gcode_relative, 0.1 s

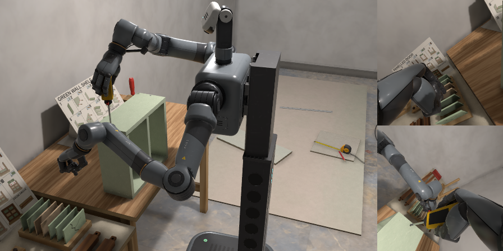R 429 226 484, 25 -2 -97, 10 99 0, 37, tips 9 19 122, 26 69 124, 6 77 125, -14 68 122. L 520 383 202, 0 1 -100, -100 0 0, 0, tips 23 -44 81, 23 -47 124, 6 -44 75, -13 -40 67. Base. Camera -254 1461 1092, 26 -84 -48, -96 -28 -1

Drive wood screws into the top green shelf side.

T1 G91 G1 X-0.2 Y0.0 Z-1.0 A0.0 B0.0 C0.0 S22.5
T1 M100 (ring) -0.4 2.0 0.5
